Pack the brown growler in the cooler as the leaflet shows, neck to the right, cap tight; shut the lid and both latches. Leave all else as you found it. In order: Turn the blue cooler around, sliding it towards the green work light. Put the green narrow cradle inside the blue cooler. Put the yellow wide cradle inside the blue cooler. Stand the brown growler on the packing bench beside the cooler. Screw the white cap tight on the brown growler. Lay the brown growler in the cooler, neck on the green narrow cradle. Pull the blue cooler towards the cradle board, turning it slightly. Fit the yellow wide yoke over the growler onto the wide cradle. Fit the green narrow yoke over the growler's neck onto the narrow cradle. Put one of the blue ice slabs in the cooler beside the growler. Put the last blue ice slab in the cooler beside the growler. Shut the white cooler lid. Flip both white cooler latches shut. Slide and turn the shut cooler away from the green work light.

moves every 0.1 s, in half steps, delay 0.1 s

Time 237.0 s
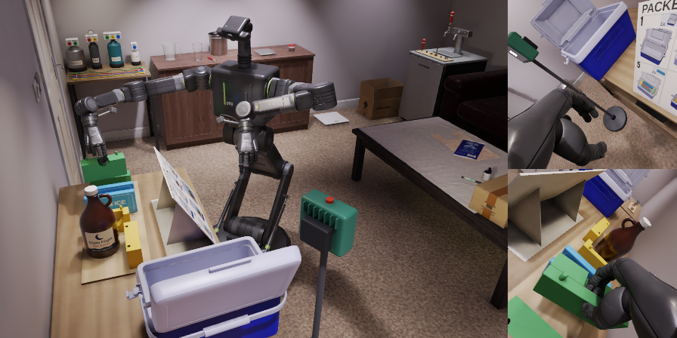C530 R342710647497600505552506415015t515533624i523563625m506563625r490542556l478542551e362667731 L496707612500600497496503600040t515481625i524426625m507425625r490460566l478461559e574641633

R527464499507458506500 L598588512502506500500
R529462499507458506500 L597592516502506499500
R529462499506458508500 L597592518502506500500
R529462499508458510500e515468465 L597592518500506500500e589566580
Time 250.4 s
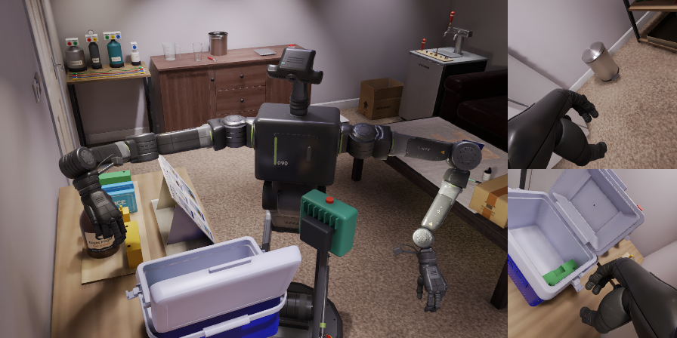C530 R405684481500600500570499428027t515526624i524568625m506568625r490540566l479539560e408659565 L647778510500600500482500598040t515481625i524426625m507425625r490460566l478461559e673663561

B489493483
B476487465
B464481449
B459478442
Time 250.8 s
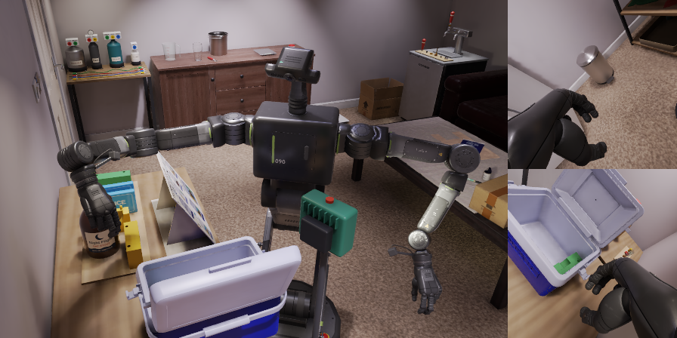C530 R390684507500600500562500421027t515526624i524568625m506568625r490540566l479539560e403658586 L633778510500600500493500600040t515481625i524426625m507425625r490460566l478461559e667663559

B460478443
B468483454
B481490473
B492495486
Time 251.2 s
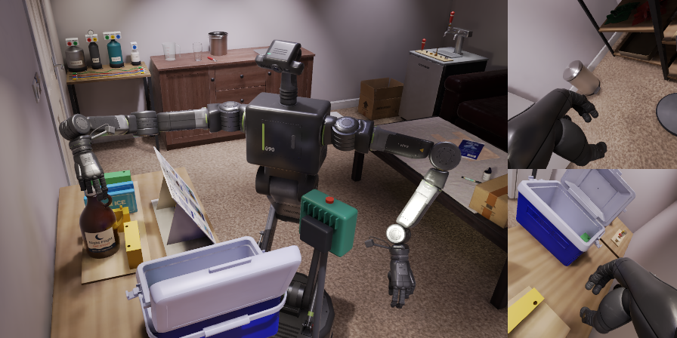C530 R377684540501600499552499415027t515526624i524568625m506568625r490540566l479539560e399659619 L619777514500600499504501600040t515481625i524426625m507425625r490460566l478461559e657663557

B493490482
B485480466
B475469449
B470464441
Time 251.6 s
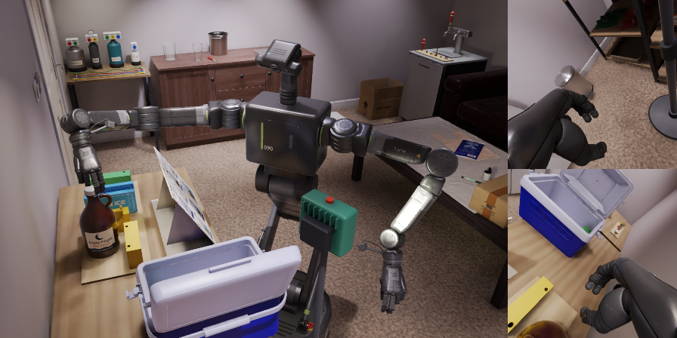C530 R367685556500600501545501411027t515526624i524568625m506568625r490540566l479539560e395659638 L606779512500600501512499599040t515481625i524426625m507425625r490460566l478461559e647663554

B470464443
B476471454
B485483471
hold
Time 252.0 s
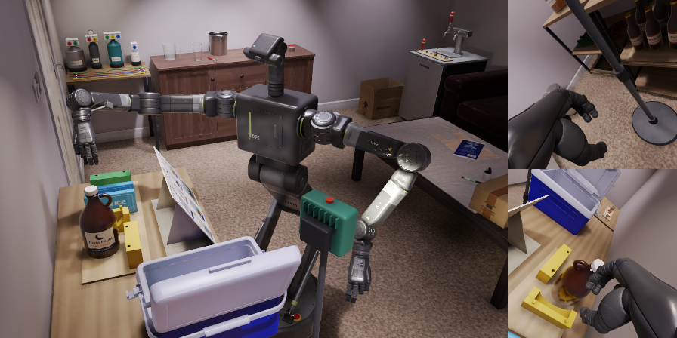C530 R353684599501600498532498405027t515526624i524568625m506568625r490540566l479539560e393659671 L584777520500600499526501597040t515481625i524426625m507425625r490460566l478461559e630663553

hold
hold
hold
hold
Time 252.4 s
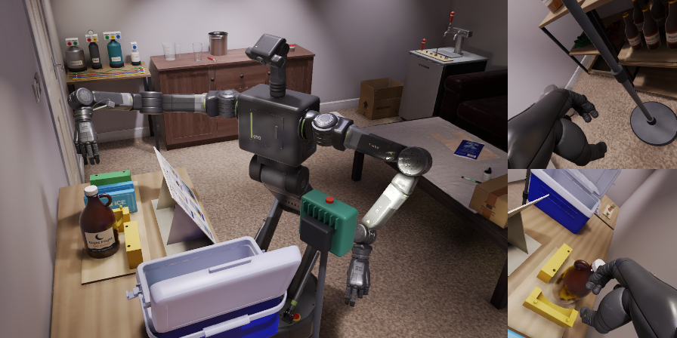C530 R354684595500600500532500405027t515526624i524568625m506568625r490540566l479539560e393659671 L585778517500600500526500597040t515481625i524426625m507425625r490460566l478461559e631663553

R496500509500500500500
hold
hold
hold
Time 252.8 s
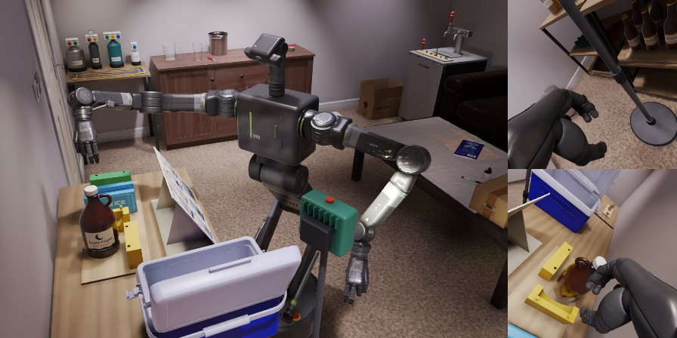C530 R353684596500600500532500405027t515526624i524568625m506568625r490540566l479539560e393658671 L584778518500600500526500597040t515481625i524426625m507425625r490460566l478461559e631663553

hold
R500528500
R500562500
R500596502
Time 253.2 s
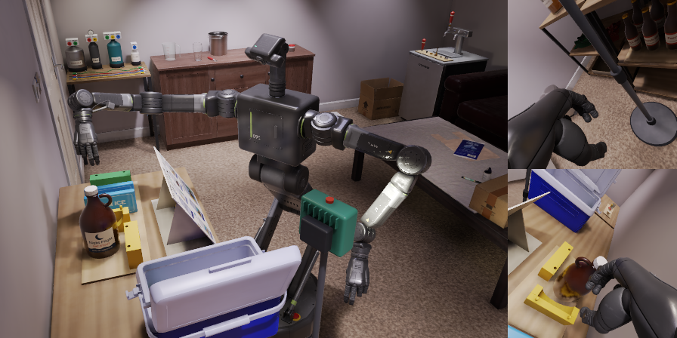C530 R354690596500600500532500405027t515526624i524568625m506568625r490540566l479539560e393661672 L584778518500600500526500597040t515481625i524426625m507425625r490460566l478461559e631663553

R500610500
R502620499
R502616499
R502600499e505532503
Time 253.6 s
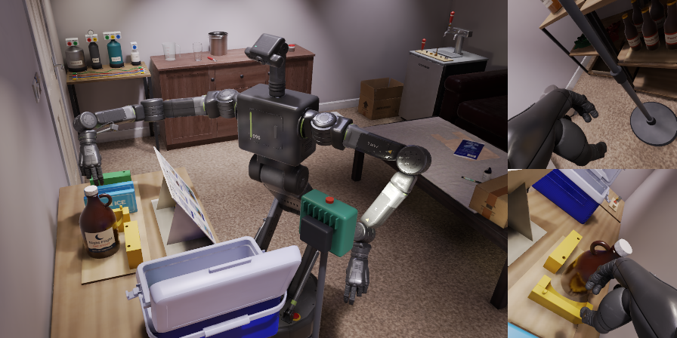C530 R354714596500600500532500405027t515526624i524568625m506568625r490540566l479539560e394670674 L584778518500600500526500597040t515481625i524426625m507425625r490460566l478461559e631663553

R500580498e504522499
R500544498
R500516500
hold
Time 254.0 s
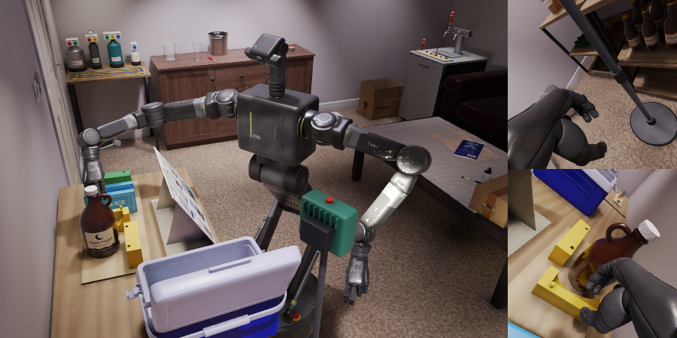C530 R354725596500600500532500405027t515526624i524568625m506568625r490540566l479539560e394673674 L584778518500600500526500597040t515481625i524426625m507425625r490460566l478461559e631663553

hold
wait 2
R501516496
R502536492
R505554489
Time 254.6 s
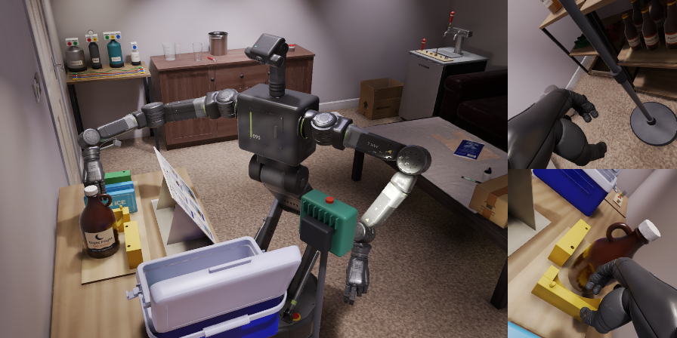C530 R354727595500600500532500405027t515526624i524568625m506568625r490540566l479539560e395675673 L584778518500600500526500597040t515481625i524426625m507425625r490460566l478461559e631663553

R505556489
R504556491
R501548496
R500536500
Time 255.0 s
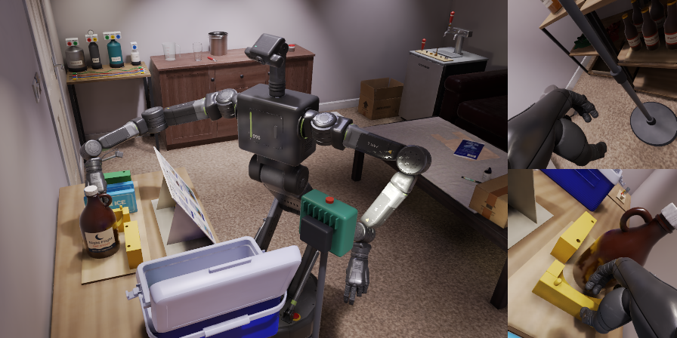C530 R355738593500600500532500405027t515526624i524568625m506568625r490540566l479539560e396679670 L584778518500600500526500597040t515481625i524426625m507425625r490460566l478461559e631663553

R500528502
R500516500
hold
hold
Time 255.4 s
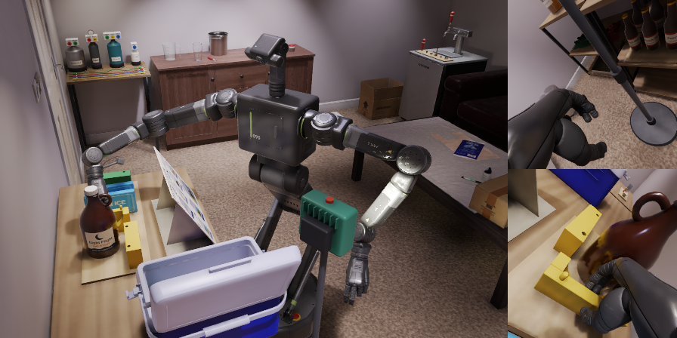C530 R355743593500600500532500405027t515526624i524568625m506568625r490540566l479539560e396681669 L584778518500600500526500597040t515481625i524426625m507425625r490460566l478461559e631663553

hold
Rt500504500i500495500m500495500
Rt500510500i500490500m500490500
Rt500503500i500499500m500499500l500500499
Rt500499500i500499500m500499500l500501500
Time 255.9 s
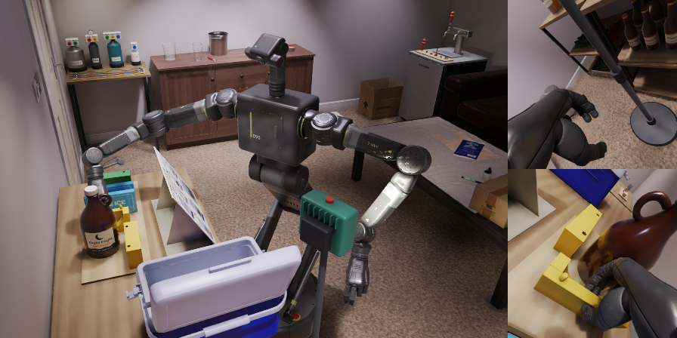C530 R355743593500600500532500405019t515530624i524564625m507564625r490540566l479539559e396681669 L584778518500600500526500597040t515481625i524426625m507425625r490460566l478461559e631663553

Rt501504499i499497499m500497499l500500499
Rt501512497i499492498m499492498r500500497l500500498
Rt502519494i499490497m499490496
Rt502519494r500500497l501500497
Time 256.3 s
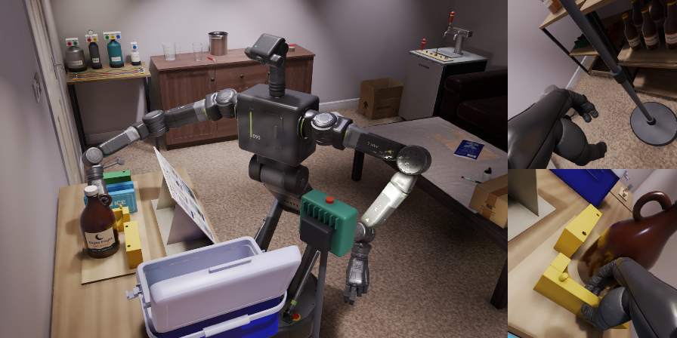C530 R355743593500600500532500405015t515531624i524561625m506561625r490540564l479539558e396681669 L584778518500600500526500597040t515481625i524426625m507425625r490460566l478461559e631663553

Ri499491497r500500497
Rr500500497l501501498
R500492500r500500497l501501498
R500480500r500500497l500500498
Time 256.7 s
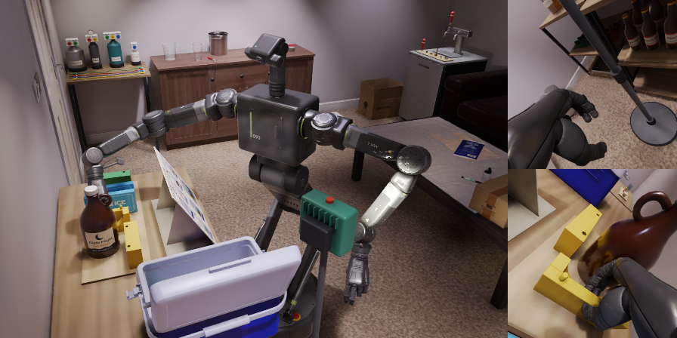C530 R355743593500600500532500405015t515531624i524561625m506561625r490540561l479540555e396681669 L584778518500600500526500597040t515481625i524426625m507425625r490460566l478461559e631663553

R500460502l500500498
R499440504r500501497l500500498
R496418507e491462518
R496398509e491454518
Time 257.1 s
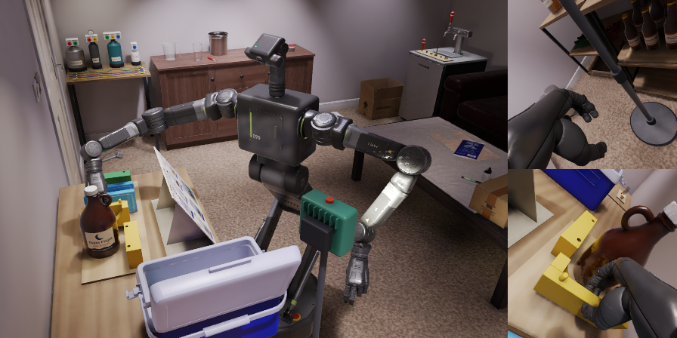C530 R355732594500600500532500405015t515531624i524561625m506561625r491540557l479540552e395676672 L584778518500600500526500597040t515481625i524426625m507425625r490460566l478461559e631663553

R498384510500502500500t501518494r499501499l500501499e491452518
R500378506502504500500
R506376501502510499500
R513372491502518499500r500502499l500501499
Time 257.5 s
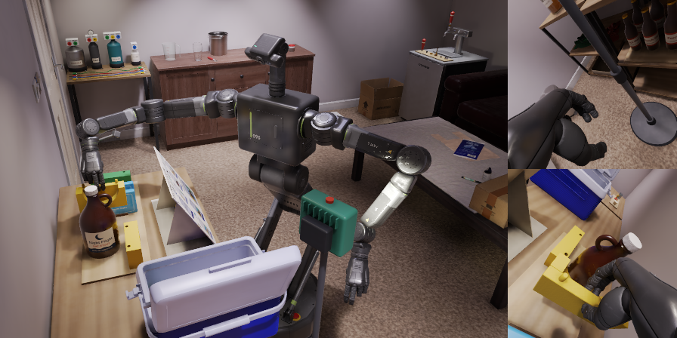C530 R355708595500600501529501404015t515531624i524561625m506561625r490541557l479541552e394667675 L584778518500600500526500597040t515481625i524426625m507425625r490460566l478461559e630663553

R524372477504526501500
R538378464506532501500
R551388451508538500500e497456479
R562396441508542500500e498452468
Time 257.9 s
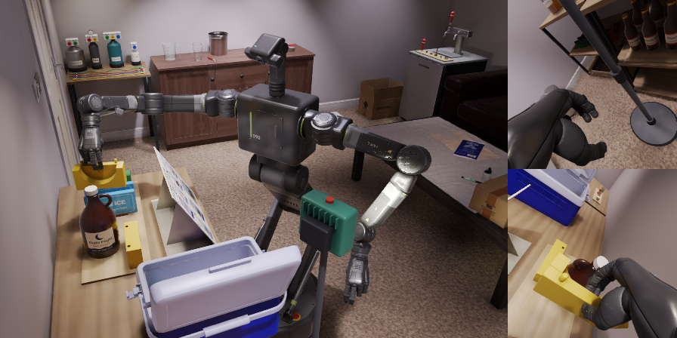C530 R362683589500600504508504400015t515531624i524561625m506561625r490543556l478542551e393659674 L584778518500600500526500597040t515481625i524426625m507425625r490460566l478461559e631663553

R572412434508544500500
R580422425508548500500
R586436420509550498500
R591448416507552496500
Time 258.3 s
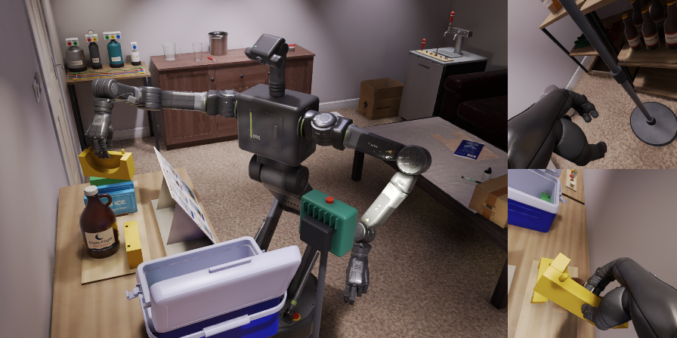C530 R378667575502599510475511404015t515531624i524561625m506561625r490543556l478542551e393650662 L584778518500600500526500597040t515481625i524426625m507425625r490460566l478461559e631663553

R594462414507552496500
R596470413507552496500e529452402
R597480411507552496500e538454396
R597488411508552494500
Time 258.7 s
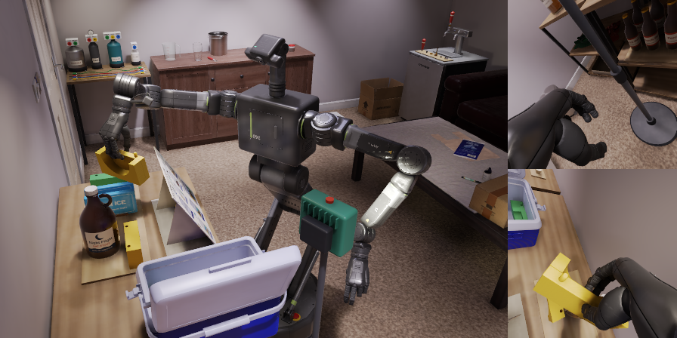C530 R398661557509599514443517420015t515531624i524561625m506561625r490543556l478542551e399641642 L584778518500600500526500597040t515481625i524426625m507425625r490460566l478461559e631663553

R596502413506554493500
R596512413506554493500
R593526416506554493500
R592538420504556493500
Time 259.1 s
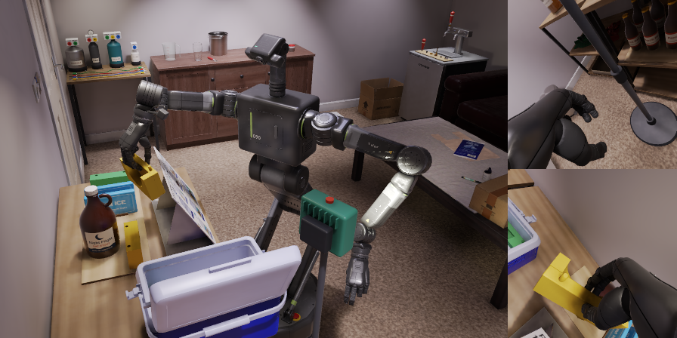C530 R418663539519597513419523447015t515531624i524561625m506561625r490543556l478542551e412637619 L585778518500600500526500597040t515481625i524426625m507425625r490460566l478461559e630663553

R584556426502556490500e583508407
R574574436502554490500
R555584452502546492500
R536584470500538494500
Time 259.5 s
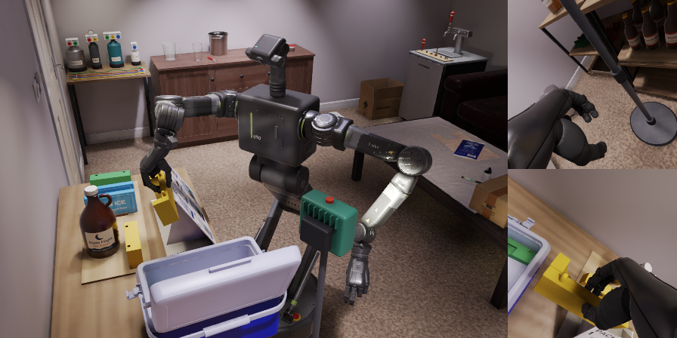C530 R435679524529595506406530483015t515531624i524561625m506561625r490543556l478542551e428642603 L585778518500600500526500597040t515481625i524426625m507425625r490460566l478461559e631663553

R516562485499524496500
R505532497499512498500
hold
hold
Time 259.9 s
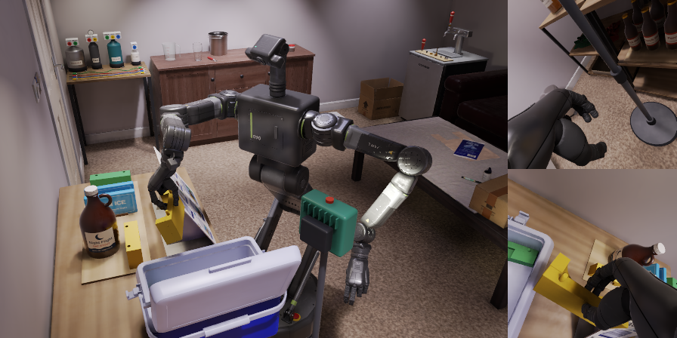C530 R436686522531595503405531491015t515531624i524561625m506561625r490543556l478542551e430647600 L584778518500600500526500597040t515481625i524426625m507425625r490460566l478461559e631663553

hold
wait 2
R499496504
R499494506
hold
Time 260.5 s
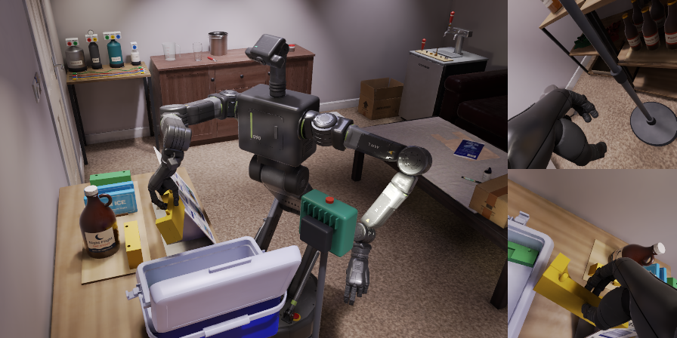C530 R436685523531595503405531491015t515531624i524561625m506561625r490543556l478542551e429647600 L584778518500600500526500597040t515481625i524426625m507425625r490460566l478461559e631663553

hold
hold
B500502504
B502509517
B504518536
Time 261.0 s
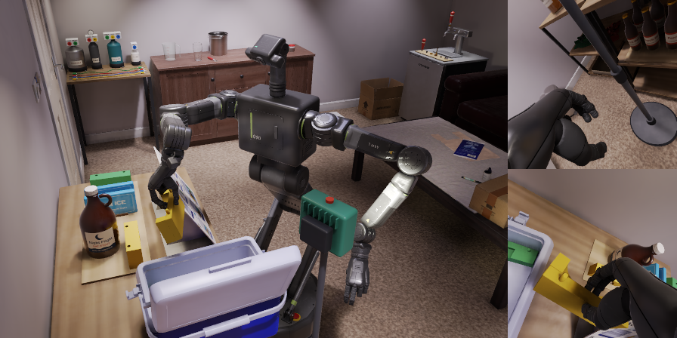C530 R437685522531595503406531490015t515531624i524561625m506561625r490543556l478542551e431647598 L585778518500600500525500597040t515481625i524426625m507425625r490460566l478461559e633663554

B505527553
B506533562
B506535566
B505532561
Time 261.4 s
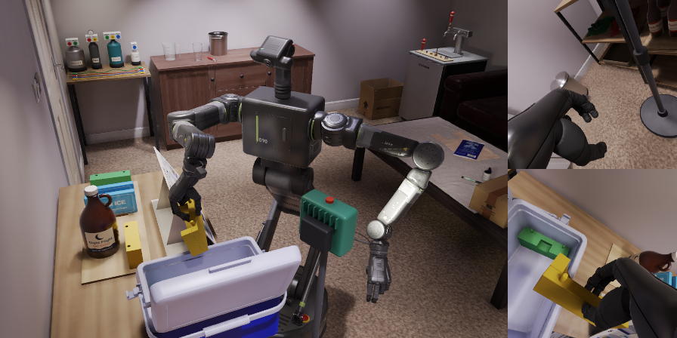C530 R465685502531595508408532476015t515531624i524561625m506561625r490543556l478542551e449647574 L612778521500600500510500600040t515481625i524426625m507425625r490460566l478461559e655663565

R494498507500500500500 B504527551
R489496510 B503519536
B502508517
hold
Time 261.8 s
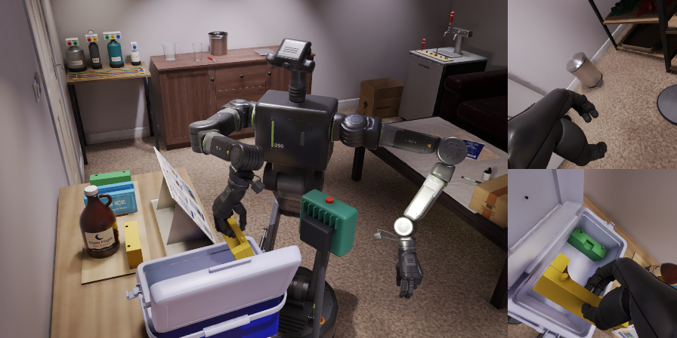C530 R492685488529595512412531464015t515531624i524561625m506561625r490543556l478542551e462647561 L635778527500600500497500600040t515481625i524426625m507425625r490460566l478461559e668663575

hold
Ri498490497
hold
hold
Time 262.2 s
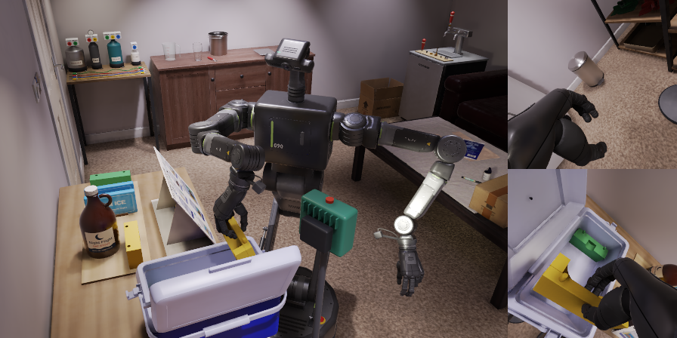C530 R489685489529595512412532464015t515531624i524561625m506561625r490543556l478542551e462647561 L633778527500600500497500600040t515481625i524426625m507425625r490460566l478461559e668663574

hold
hold
hold
hold
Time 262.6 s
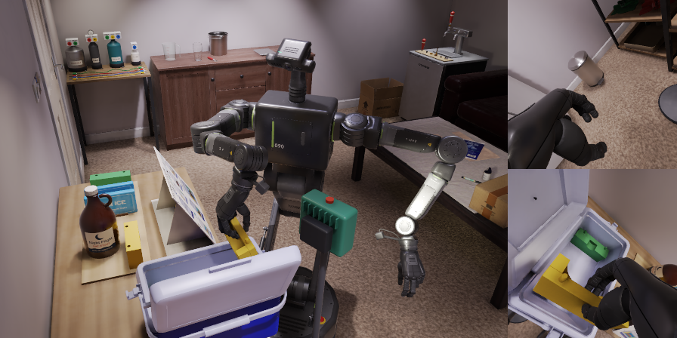C530 R491685488529595512412531464015t514531624i523561625m506561625r490543556l478542551e462647561 L634778527500600500497500600040t515481625i524426625m507425625r490460566l478461559e668663574

hold
R506516501499502498500
R510536500
R508566502
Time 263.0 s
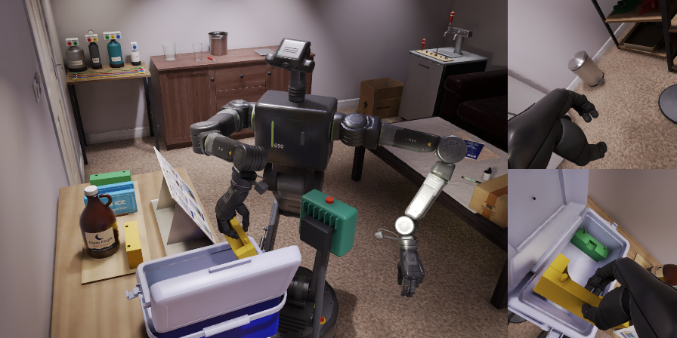C530 R492688488530595511412532465015t514531624i523561625m506561625r490543556l478542551e461649561 L634778527500600500497500600040t515481625i524426625m507425625r490460566l478461559e668663574

R505584503
R505598505
R505598505
R505596503e502546500
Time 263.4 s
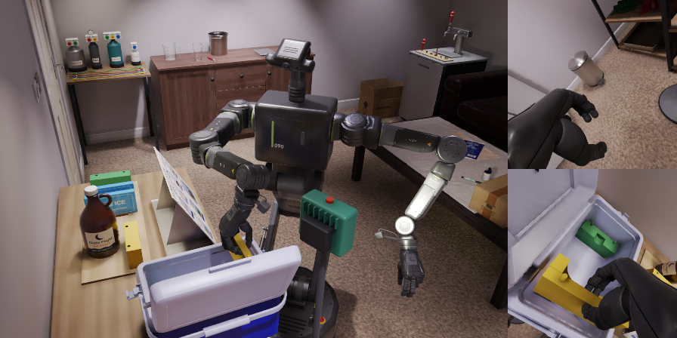C530 R493708489530595511412532465015t514531624i523561625m506561625r490543556l478542551e460660561 L634778527500600500497500600040t515481625i524426625m507425625r490460566l478461559e668663574

R505592503
R507590504
R505586503
R503574503
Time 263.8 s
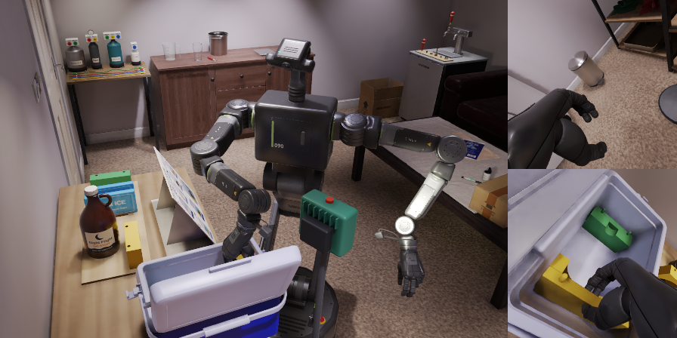C530 R495727489530595511412532465015t514531624i523561625m506561625r490543556l478542551e461669561 L634778527500600500497500600040t515481625i524426625m507425625r490460566l478461559e668663574

R501562502
R501542502
R500528502
R500516502
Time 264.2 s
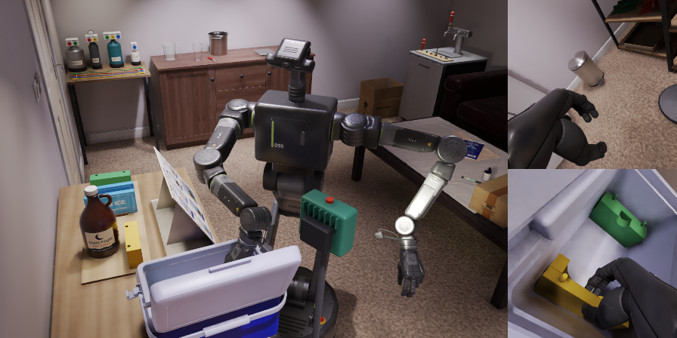C530 R495737489530595511412532465015t514531624i523561625m506561625r490543556l478542551e463675561 L634778527500600500497500600040t515481625i524426625m507425625r490460566l478461559e668663574

R500512502
R500506502
hold
hold
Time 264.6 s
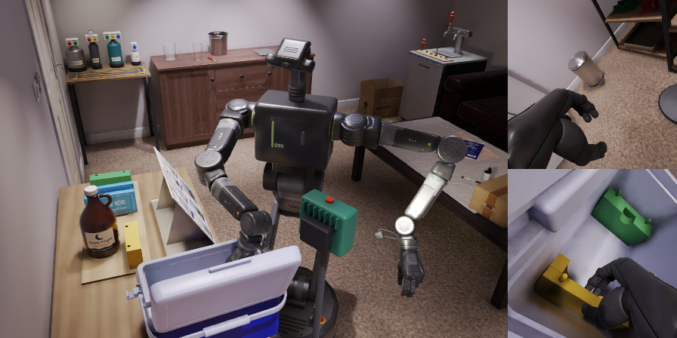C530 R495739489530595511412532465015t514531624i523561625m506561625r490543556l478542551e463676561 L634778527500600500497500600040t515481625i524426625m507425625r490460566l478461559e668663574

hold
Rt501510498i499495499m500496499
Rt500499500i500499500m500499500
Ri500501500m500501500
Rt500499500i500502500m500502500
Rt500499500i500503500m500503500
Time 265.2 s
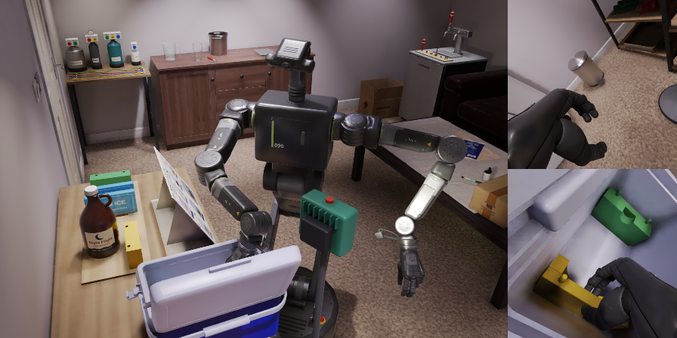C530 R495739489530595511412532465018t514529624i524562625m506562625r490543556l478542551e463676561 L634778527500600500497500600040t515481625i524426625m507425625r490460566l478461559e668663574

Rt500498500i500503500m500503500
Rt500497500i500503500m500503500
hold
hold
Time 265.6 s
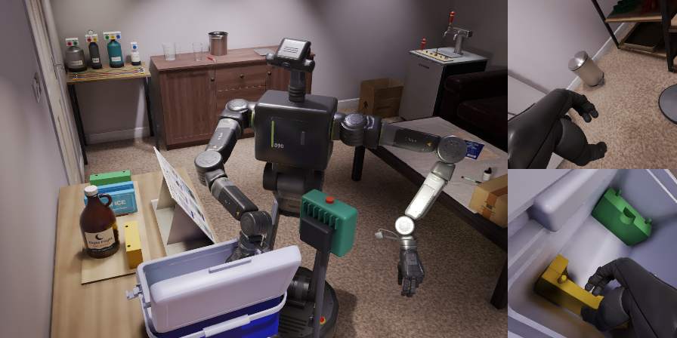C530 R495739489530595511412532465024t514527624i524566625m506566625r490543556l478542551e463676561 L634778527500600500497500600040t515481625i524426625m507425625r490460566l478461559e668663574

hold
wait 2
R498494501
R498488501
R498480501e497484497
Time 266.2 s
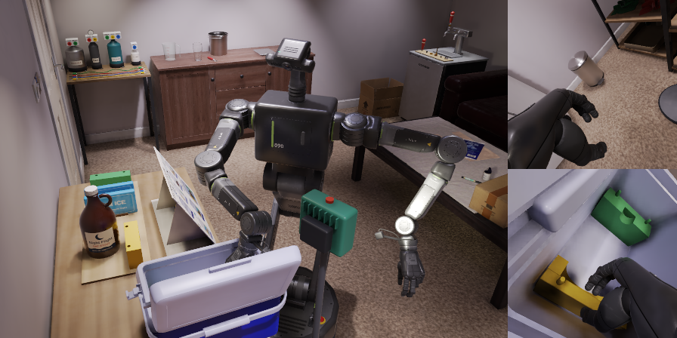C530 R495738489530595511412532465025t514526624i524566625m506567625r490543556l478542551e463675561 L634778527500600500497500600040t515481625i524426625m507425625r490460566l478461559e668663574

R500474502
R498464501i500501500
R494450500m500501500r500499502l500499501
R488430499t501500500i500501500r500498506l501498505
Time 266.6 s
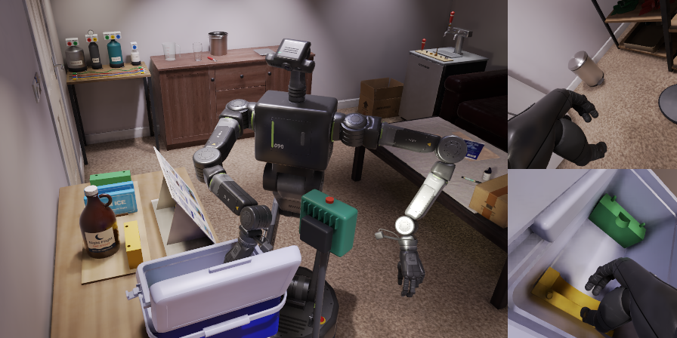C530 R494730489530595511412532465026t514526624i524567625m506567625r490542557l478541551e462671561 L634778527500600500497500600040t515481625i524426625m507425625r490460566l478461559e668663574

R483404496i500501500m500501500r500498505l500498504
R479386493t501499500r500497504l501498504
R475374492r500498503l501498503e496430499
R459392506500494502500r500499503e473438510
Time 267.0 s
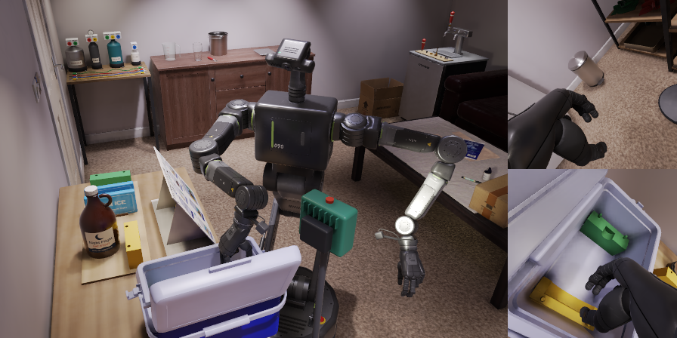C530 R490707487530595511412532464027t515525624i524568625m506568625r490539563l479538557e460660561 L634778527500600500497500600040t515481625i524426625m507425625r490460566l478461559e668663574

R431426528496480507500l500500502e432460526
R403458550496470509500e395482550
R386474560496468509500r500501501e385490564
R383478564496472507500r500501501l500501501e391492574
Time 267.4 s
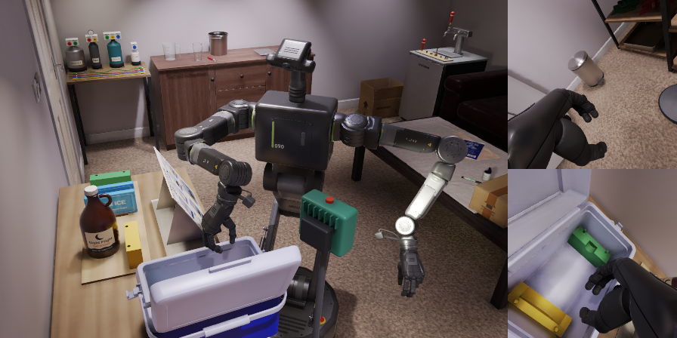C530 R473699495523597512418526449028t515525624i524568625m506568625r490539564l479538558e441654570 L634778527500600500497500600040t515481625i524426625m507425625r490460566l478461559e668663574

R386482562496474507500r500501501e403498577
R387480563496476507500r500500501e408498586
R386480562496476507500e418494591
R383478564495476505500
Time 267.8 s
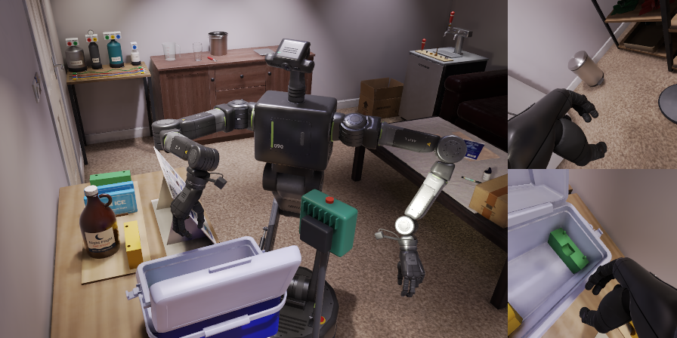C530 R450695508515598513427520435028t515525624i524568625m506568625r490540566l478539559e422654587 L634778527500600500497500600040t515481625i524426625m507425625r490460566l478461559e668663574

R383478564495476505500
R383482566495476505500
R383482564495476505500
R385480564495476505500
